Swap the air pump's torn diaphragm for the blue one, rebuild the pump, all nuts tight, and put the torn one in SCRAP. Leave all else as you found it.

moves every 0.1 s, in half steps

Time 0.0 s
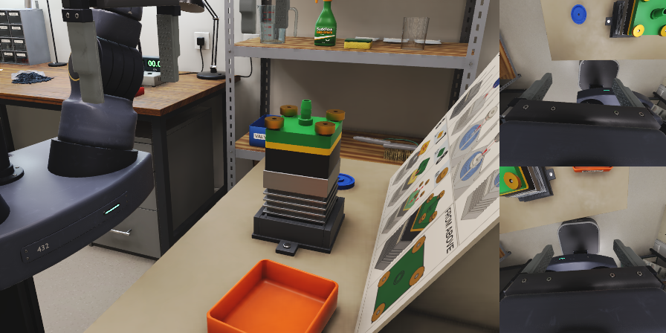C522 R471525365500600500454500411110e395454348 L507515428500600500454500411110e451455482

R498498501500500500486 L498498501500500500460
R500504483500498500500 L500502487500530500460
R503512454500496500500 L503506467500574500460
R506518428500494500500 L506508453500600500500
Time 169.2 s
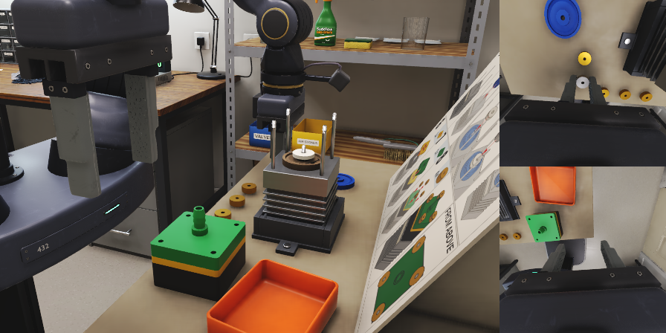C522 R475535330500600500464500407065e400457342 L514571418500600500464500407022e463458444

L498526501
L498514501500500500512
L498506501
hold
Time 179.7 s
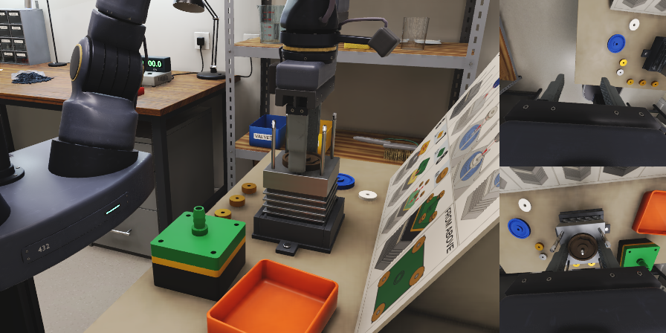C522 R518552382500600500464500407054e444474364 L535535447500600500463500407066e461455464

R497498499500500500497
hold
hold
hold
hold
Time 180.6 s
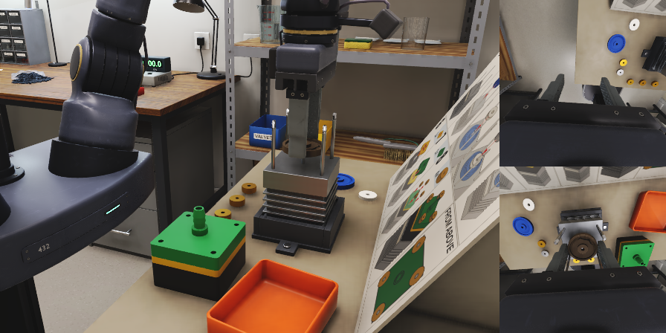C522 R518546382500600500464500407053e443473364 L535535447500600500463500407066e461455464

R497432499
R497422499
R493410488500502500500
R489408470500506500500
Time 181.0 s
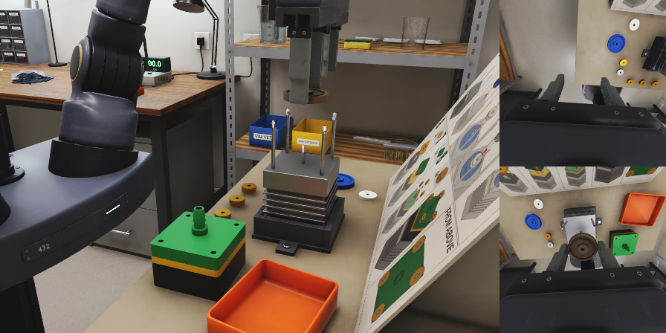C522 R518530381500600500463500407053e441471364 L535535447500600500463500407066e461455464

R482440434500506500500
R474474399500506500500
R468494384500506500500
R468502384500506500500
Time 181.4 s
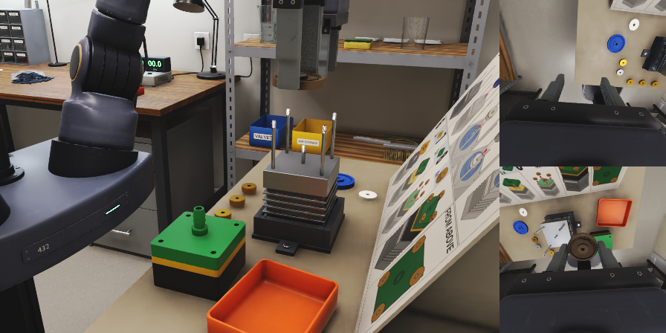C522 R513522358500600500458500409053e435467356 L535535447500600500463500407066e461455463

R469516386500506500500
R470534394500508500500
R476560415500508500500
R482586438498506501500
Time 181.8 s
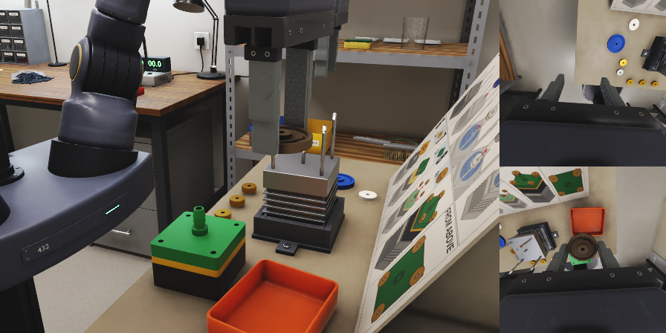C522 R507533337500600500453500411053e430467346 L535535447500600500463500407066e461455463

R490604467498506501500 L498498501
R496612489500506500500
R498596501499504498500
R496578501499504498500
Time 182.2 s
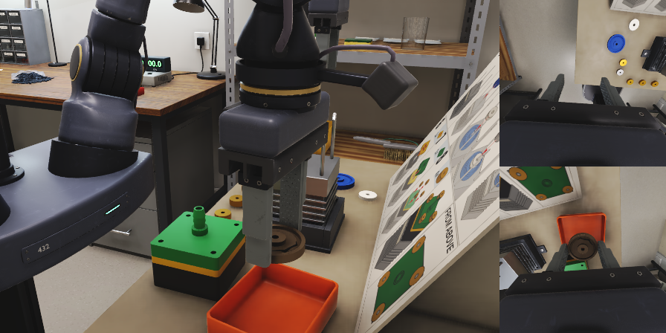C522 R507556334500600500450500413053e432470343 L535535447500600500463500407066e461455464

R498550501
R498532501
R498514501
hold
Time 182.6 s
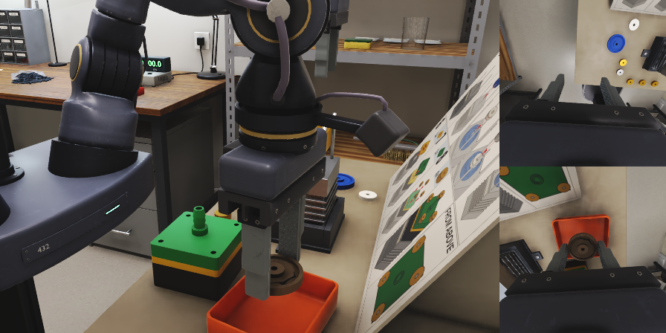C522 R507562334500600500450500414053e435472342 L535535447500600500463500407066e461455464

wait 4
R499498503
hold
R498498501
hold
hold
R501514497500502500500
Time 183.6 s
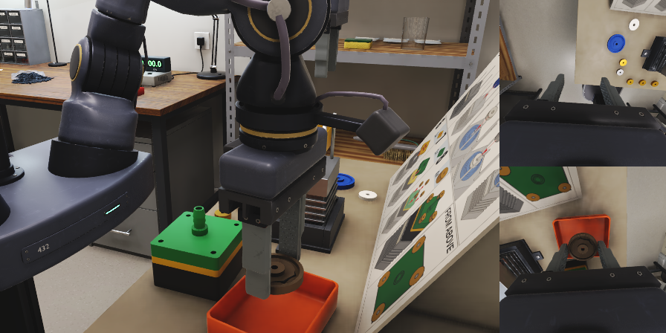C522 R507562335500600500450500414053e435472342 L535535447500600500463500407066e461455464

R503532497
R503546497
R499548498
R497536499e513516489
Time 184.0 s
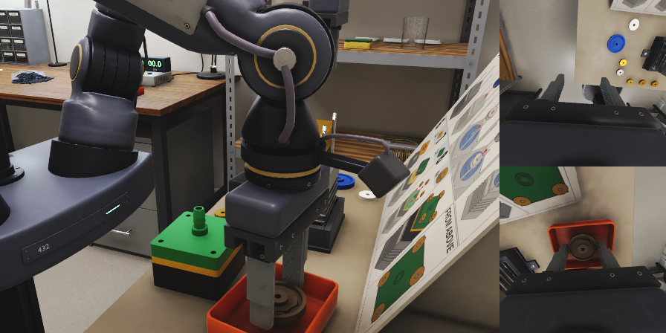C522 R508571334500600500449500414053e438475342 L535535447500600500463500407066e461455464

R496524501500500500509
R498510501
R498502501
hold
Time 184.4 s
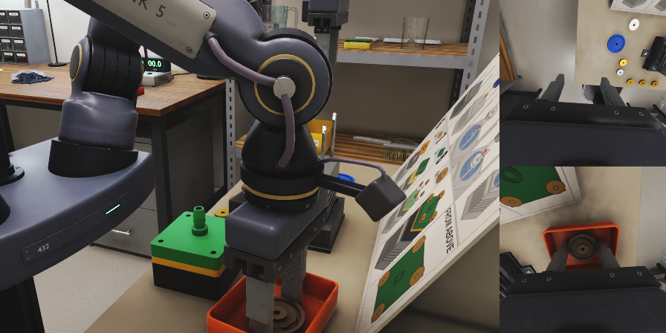C522 R508574334500600500449500414053e439477340 L535535447500600500463500407066e461455464

hold
hold
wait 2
R497488499 L500522477e512504474
R497478499 L504548452e521508454
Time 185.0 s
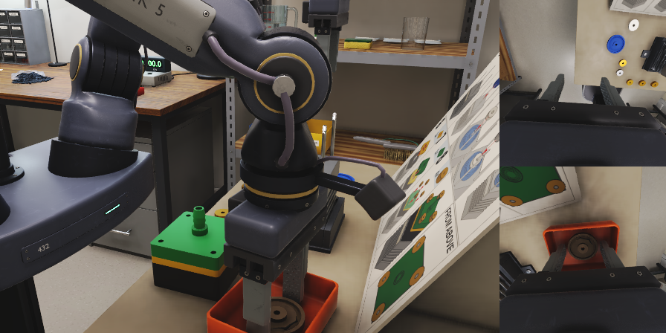C522 R507573334500600500449500414062e439476341 L535536446500600500463500407066e462455462

R500466500 L505568432
R494454500500500500534 L508578423
R471440498500496500500 L509582420
R447424494500492500500 L507586421
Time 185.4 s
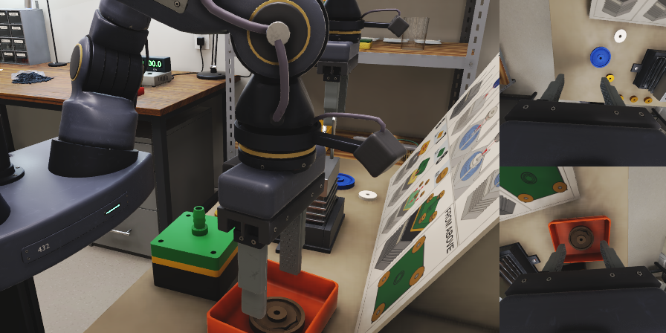C522 R505563334500600500450500413068e434472341 L538554429500600501463500407066e470460448

R424420491500490500500 L503574439
R411414490500486500500 L503564454
R407416489500486500500 L500544477
R409422490501488502500 L500528494
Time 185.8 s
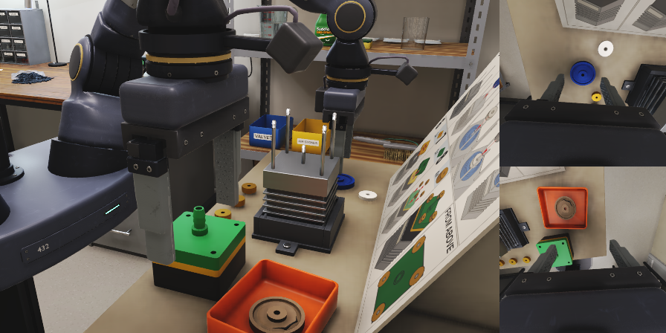C522 R487545331501600500458500409096e413461341 L539568419500600501463501407066e476466439

R423434492501490502500 L498514501
R442450493501492502500
R467472497
L501498502
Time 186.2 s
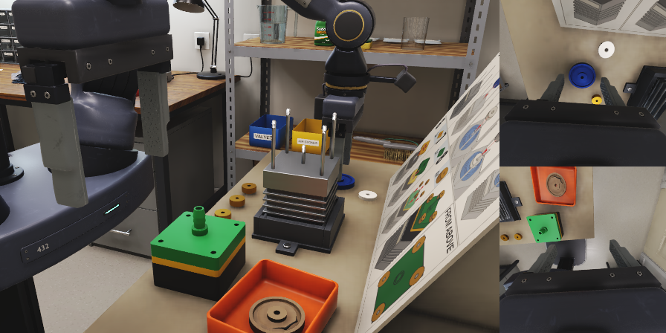C522 R475534330500600500464500407096e399457342 L538570419500600500463500407066e477467438

hold
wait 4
L499498503
hold
hold
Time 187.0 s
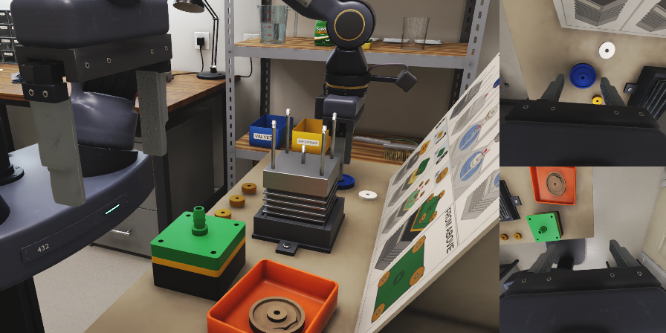C522 R475534330500600500463500407096e399457342 L539570419500600500463500407066e477467438

hold
L498514501
L496526501
L496524501
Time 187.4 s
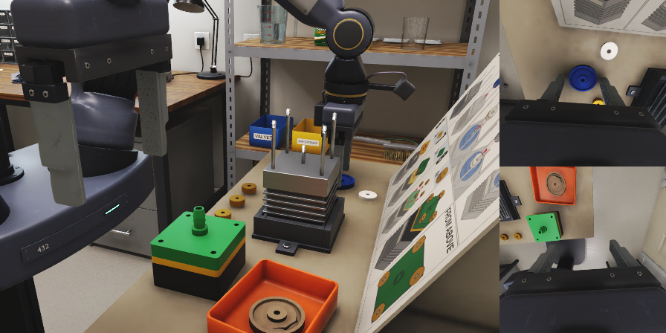C522 R475535330500600500463500407096e399457342 L538574419500600500463500407066e478468438

L498516501500500500497
hold
hold
hold
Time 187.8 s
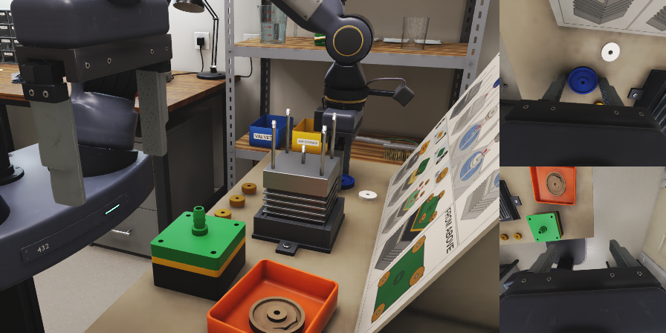C522 R475534330500600500463500407096e399457342 L538575419500600500463500407063e479468437

L498498501500500500497
hold
L499500503499500498497
hold
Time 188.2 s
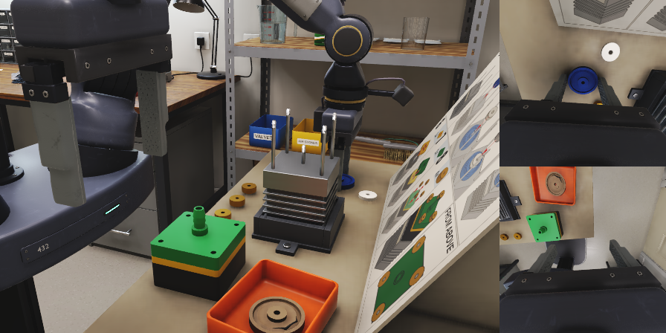C522 R475534330500600500463500407096e399457342 L538575419500600500463500407057e479468437

L498498501500500500497
hold
L498498501500500500497
hold
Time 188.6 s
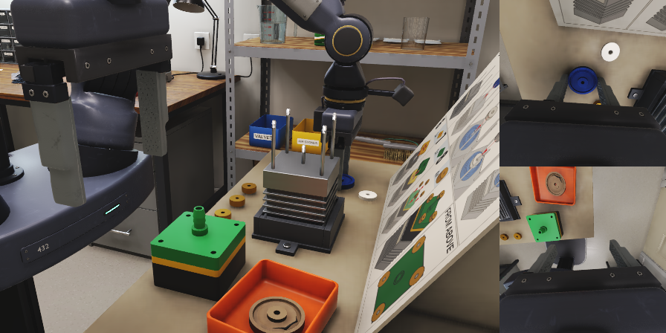C522 R475534330500600500463500407096e399457342 L538575419500600500463500407052e479468437

hold
L498500501500500500497
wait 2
L498486501
L498468501
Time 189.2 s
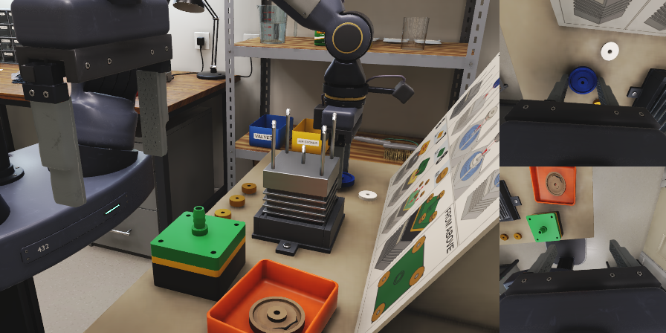C522 R475535330500600500463500407096e399457342 L538573419500600500463500407051e478468437

L498444501e479484508
L500424500e472478512
L500402500e470474522
L498388501e467474527
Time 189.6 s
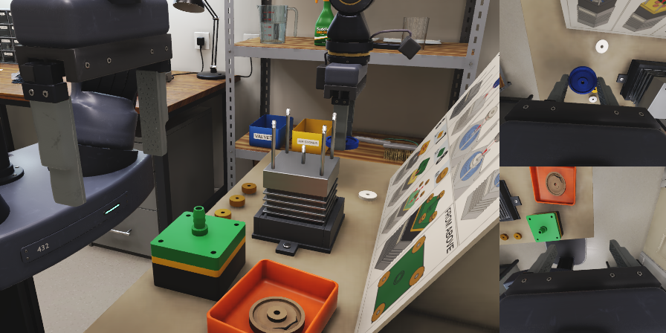C522 R475534330500600500463500407096e399457342 L539555419500600500463500407051e472463441

L494382494e468478522
L488384485e471484515
L478396463
L464412436
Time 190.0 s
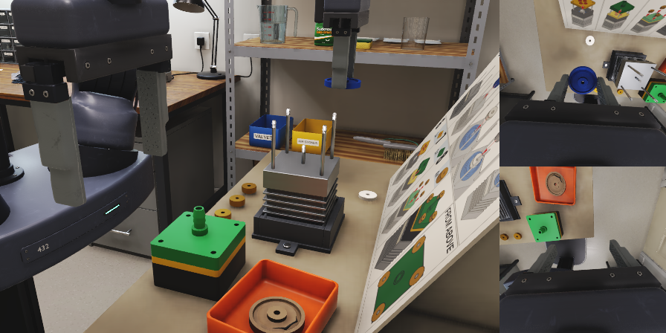C522 R475534330500600500463500407096e399457342 L535531413500600500464500407051e465458445

L450446416
L443474402
L441494398
L442510400498500501500
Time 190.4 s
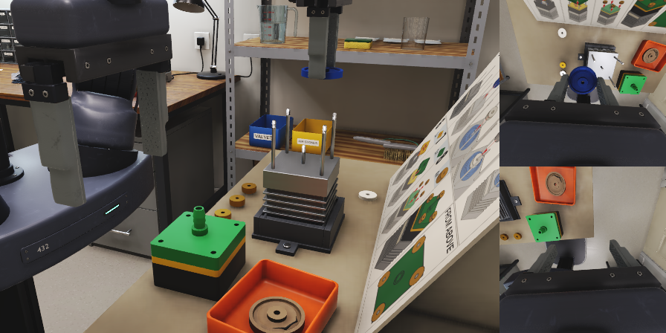C522 R475534330500600500463500407096e399457342 L523526391500600501463501407051e460458438

L456536425
L471558451e494512460
L488560479
L494554496
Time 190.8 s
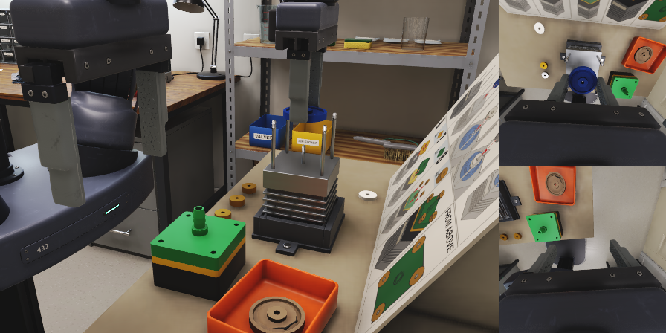C522 R475535330500600500463500407096e399457342 L518538382500600500464500407051e458460430

L499542503
L499534503
L499522503
L499512503
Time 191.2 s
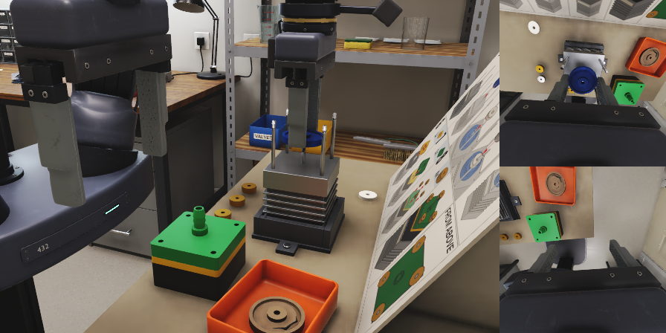C522 R475535330500600500463500407096e399457342 L518544382500600500464500407051e459461429

L499504503
hold
hold
L501498502
L500500500
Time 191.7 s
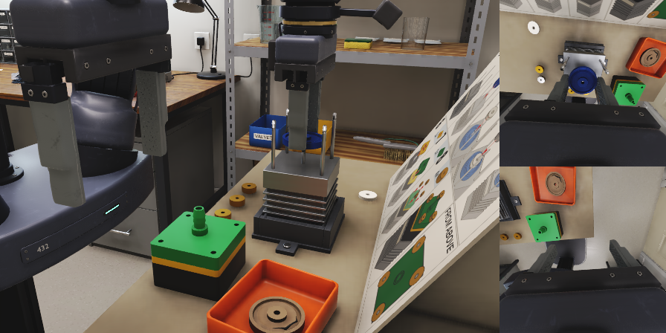C522 R475534330500600500463500407096e399457342 L518545382500600500464500407051e460462429

L500508500
L499512503
L499508503
hold
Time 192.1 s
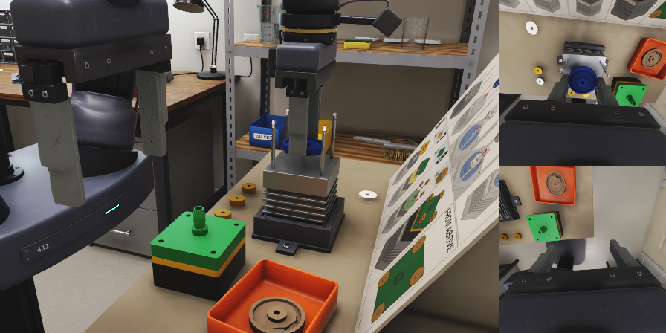C522 R475534330500600500463500407096e399457342 L518547382500600500464500407051e460462428

hold
hold
L499512503
L499524503
L498524501
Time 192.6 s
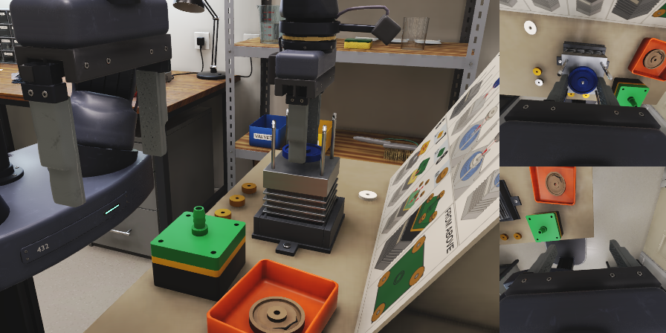C522 R475534330500600500463500407096e399457342 L518549382500600500464500407052e461463427

L498514501
hold
L499500503
hold
L499500503500500500507
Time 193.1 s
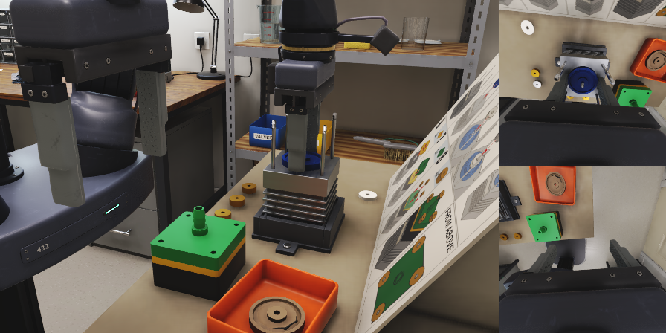C522 R475534330500600500463500407096e399457342 L518552382500600500463500407052e461463427

L499500503500500500514
hold
hold
hold
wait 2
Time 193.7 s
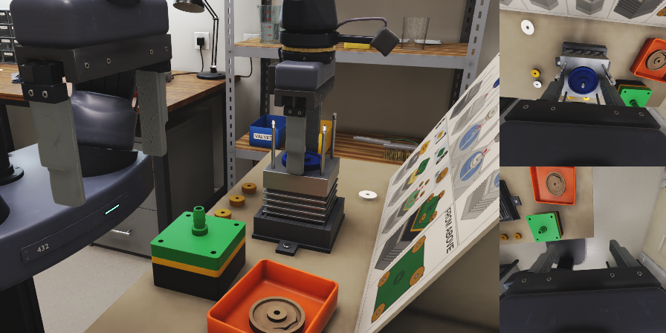C522 R475535330500600500463500407096e399457342 L518552382500600500463500407066e461463427

L498488501
L498474501
L499460503
L499450503
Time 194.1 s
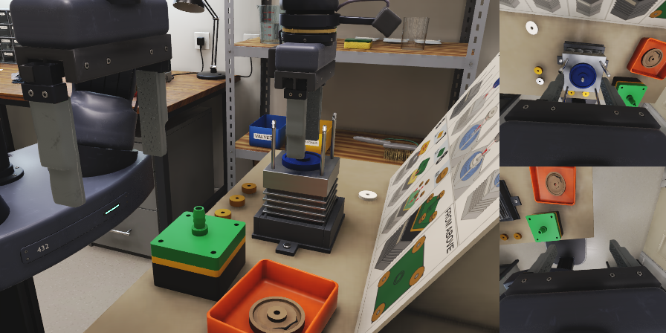C522 R475534330500600500463500407096e399457342 L518546382500600500463500407066e460462428

L499436503
L504426505500500500474
L525432521
L549444542
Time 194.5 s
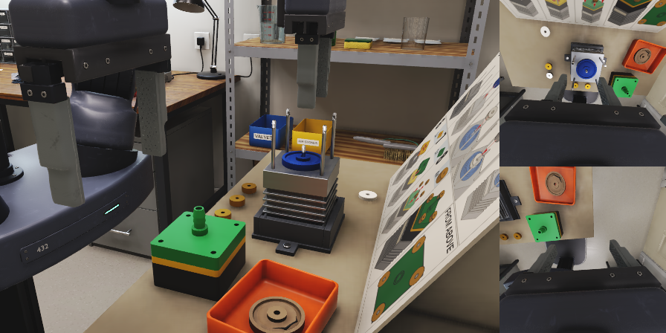C522 R475534330500600500463500407096e399457342 L522531385500600500463500407049e460460432

L571470559
L583496570e544516505
L580528569
L568556558
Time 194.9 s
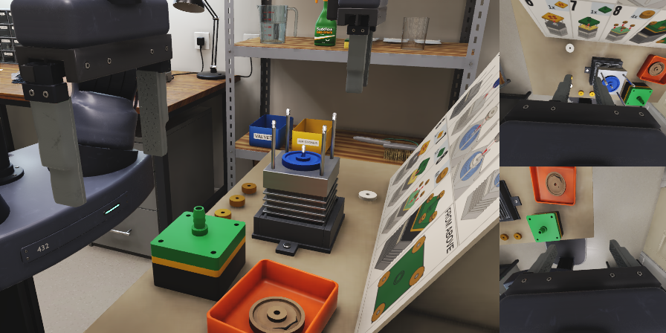C522 R475535330500600500463500407096e399457342 L539533399500600500463500407040e469463434

L554582544
L536598529
L520608520
L511608513
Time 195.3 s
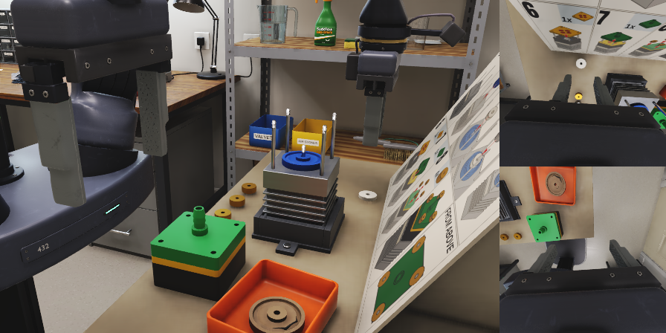C522 R475534330500600500463500407096e399457342 L547555405500600500463500407040e477469433

L505594507
L501574502
L498552501
L498532501
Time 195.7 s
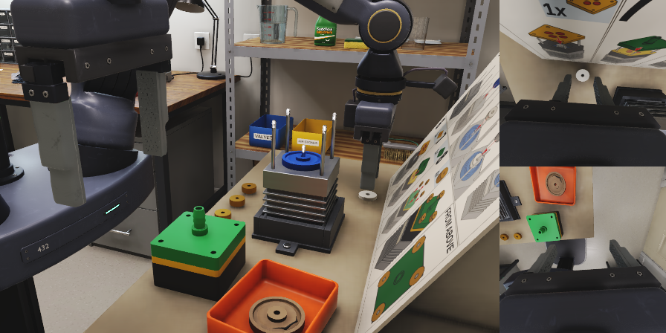C522 R475534330500600500463500407096e399457342 L547570405500600500463500407040e482474430

L498512501
L498502501
hold
hold
L498508501
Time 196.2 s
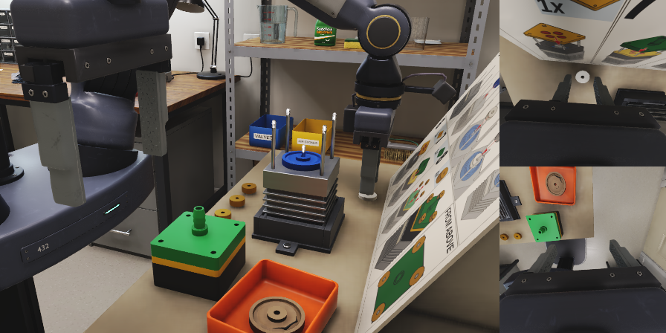C522 R475534330500600500463500407096e399457342 L547571405500600500463500407040e483474430

L500518500
L501520502
L501514502500500500460
Le500506489
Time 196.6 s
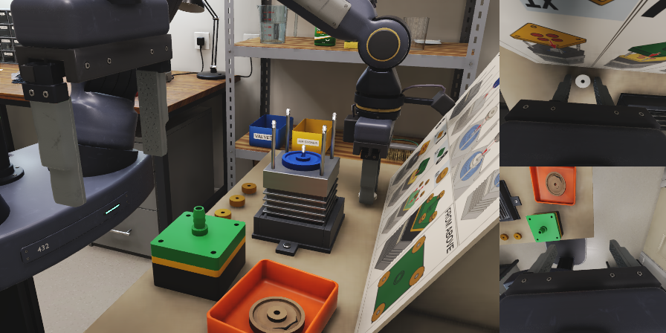C522 R475534330500600500463500407096e399457342 L548575405500600500463500407040e484476429

L498500501
hold
hold
hold
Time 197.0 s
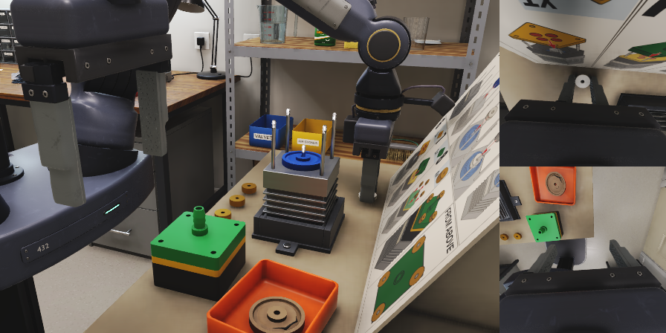C522 R475534330500600500463500407096e399457342 L548575405500600500463500407027e484476428

hold
hold
L498484501
L498468501
L498446501
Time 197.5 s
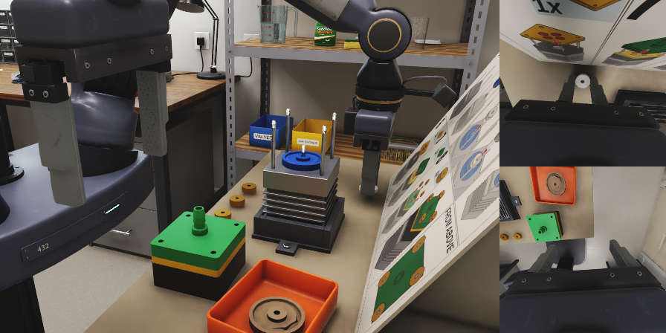C522 R475534330500600500463500407096e399457342 L547572405500600500463500407027e483475429

L497428499
L492410496
L489394493
L478388487
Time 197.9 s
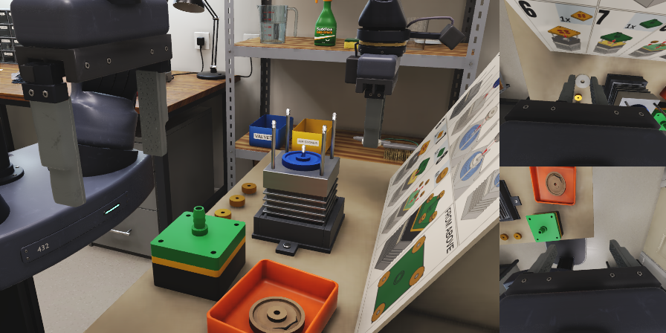C522 R475534330500600500463500407096e399457342 L546550404500600500463500407027e477469433

L468394477
L451408465
L433430450
L420458438
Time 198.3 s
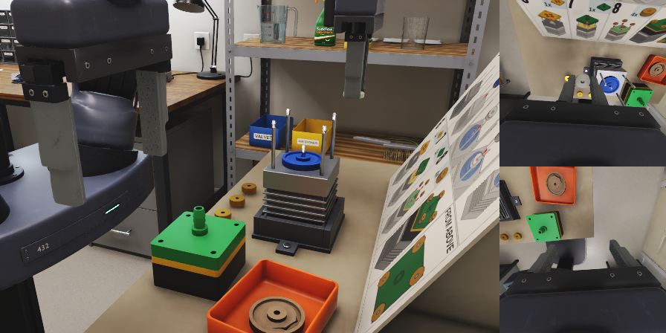C522 R475534330500600500463500407096e399457342 L534532395500600500463500407027e468463434

L414486433e451486482
L420510440
L433524450
L460538472
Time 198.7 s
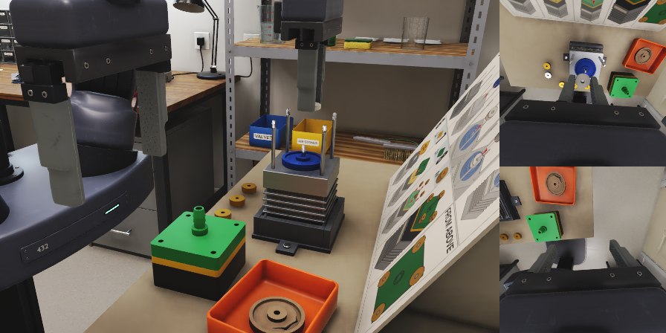C522 R475534330500600500463500407096e399457342 L518535382500600500463500407027e459460431

L486546492
L498542501
L501532502
L501520502
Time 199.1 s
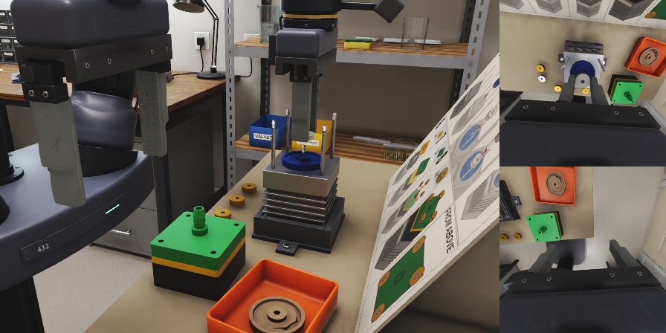C522 R475535330500600500463500407096e399457342 L518544382500600500463500407027e460461429

L499512503
L499506503
hold
hold
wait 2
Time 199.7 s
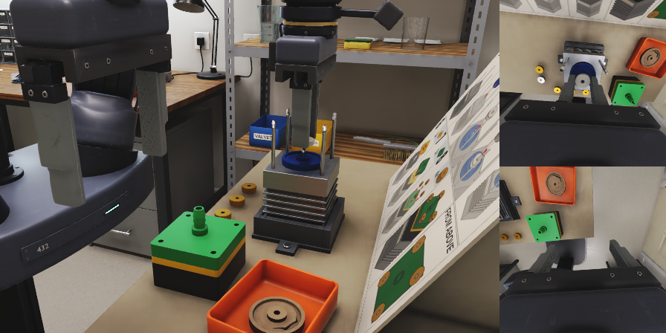C522 R475535330500600500463500407096e399457342 L518545382500600500463500407027e460462429

L499502503
L499508503
L499512503
hold
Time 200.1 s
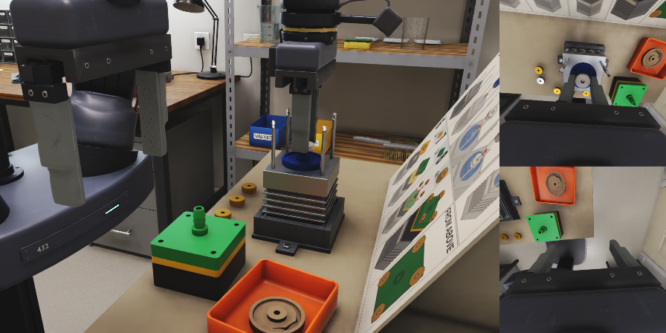C522 R475535330500600500463500407096e399457342 L518547382500600500463500407027e460462428

hold
hold
L498506501
L498512501
L499512503
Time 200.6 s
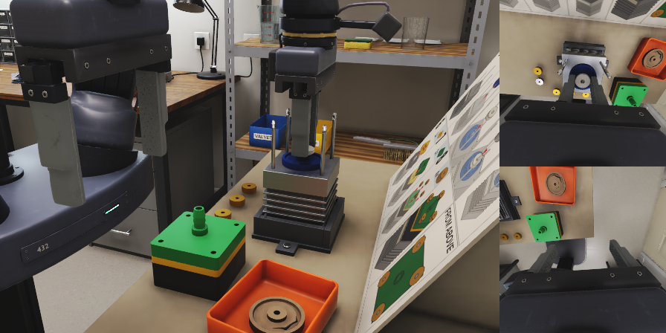C522 R475534330500600500463500407096e399457342 L518548382500600500463500407027e460462428

L499506503
L498502501
hold
hold
L501500502500500500513
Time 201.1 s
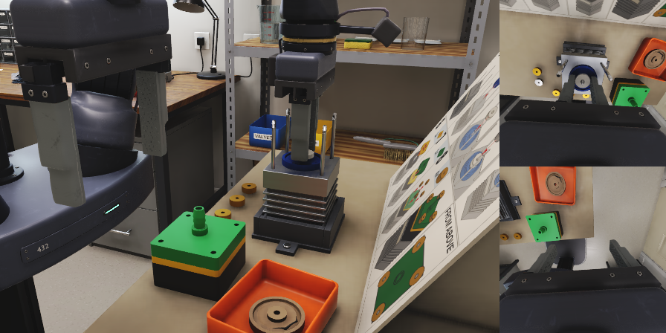C522 R475534330500600500463500407096e399457342 L518549382500600500463500407027e461462427

hold
hold
hold
L498498501
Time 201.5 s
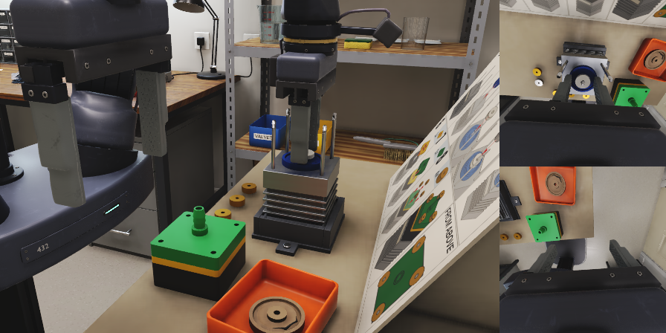C522 R475535330500600500463500407096e399457342 L518550382500600500463500407040e461463427

hold
hold
hold
L499490503
L499480503
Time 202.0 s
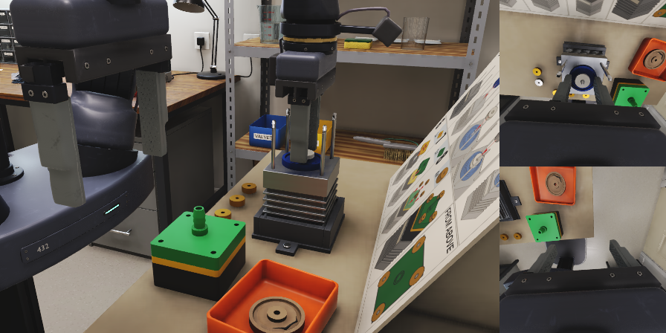C522 R475535330500600500463500407096e399457342 L518549382500600500463500407040e461462428

L499466503
L498456501
L498444501
L497436510500500500494
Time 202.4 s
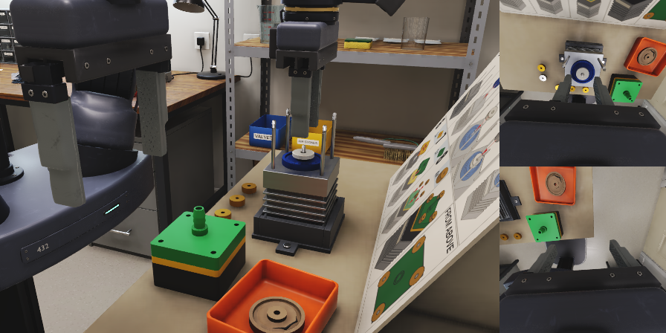C522 R475535330500600500463500407096e399457342 L518539382500600500463500407040e459461430

L493438545e480480539
L488450585e473470565
L484476614
L485508623500500500500
